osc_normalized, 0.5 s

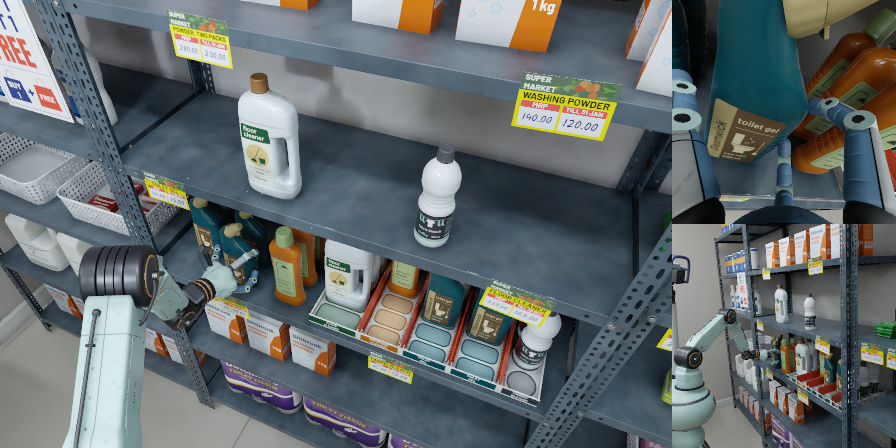R 657 198 105, 96 -15 -24, -15 -99 2, 103, tips 0 -103 136, 32 19 147, -32 19 147. Base. Camera -39 -378 1071, 66 30 -69, 41 -91 0

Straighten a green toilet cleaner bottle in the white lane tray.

[-0.217, -0.023, 0.003, 0.000, 0.000, 0.000, -0.44, 0.000, -0.005, 0.002, 0.000, 0.000, 0.000, 0.000, 0.000, 0.000, 0.000, 0.000, 0.000]
